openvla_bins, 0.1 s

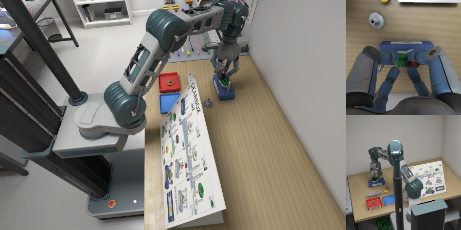R 235 -203 859, 6 60 79, 64 -63 44, 31, tips 0 -25 157, 25 0 158, 0 25 158, -25 0 158. Base. Camera 1553, -5 -60 -80

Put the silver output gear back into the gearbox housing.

118 140 122 128 128 128 50 128 128 128 128 128 128 128 128 128 128 128 128 128 128 128
